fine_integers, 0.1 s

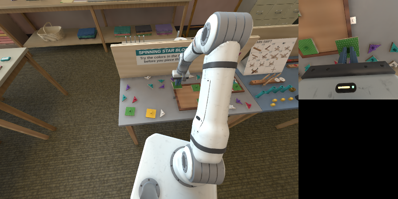R 588 103 75, 0 1 -100, -30 95 1, 9. Base. Camera -9 167 736, 52 14 -84, 25 -97 0
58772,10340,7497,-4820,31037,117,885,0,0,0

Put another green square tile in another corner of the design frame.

58995,7202,5870,-4583,31059,-8,0,1,0,5
